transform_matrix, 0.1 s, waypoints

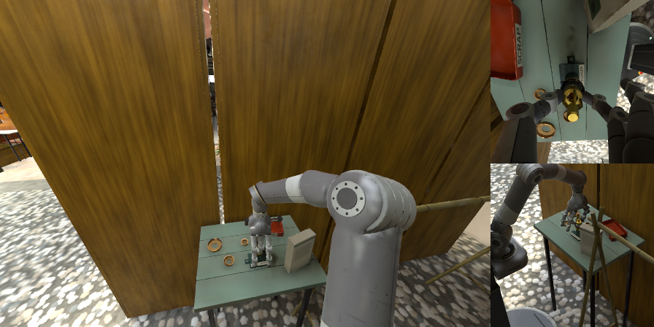R 556 -1 117, -1 0 -100, -100 8 1, 28, tips 0 -26 175, 30 94 176, 0 25 177, -30 94 176. Base. Camera 32 143 776, 90 -14 -42, -15 -99 0
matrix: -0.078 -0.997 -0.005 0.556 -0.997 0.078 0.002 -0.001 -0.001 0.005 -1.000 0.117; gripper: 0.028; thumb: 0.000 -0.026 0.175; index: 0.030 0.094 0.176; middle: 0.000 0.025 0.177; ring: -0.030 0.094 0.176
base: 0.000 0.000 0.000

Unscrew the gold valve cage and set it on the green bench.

matrix: -0.087 -0.996 -0.005 0.555 -0.996 0.087 0.001 -0.001 0.000 0.005 -1.000 0.117; gripper: 0.013; thumb: 0.000 -0.023 0.174; middle: 0.000 0.019 0.176
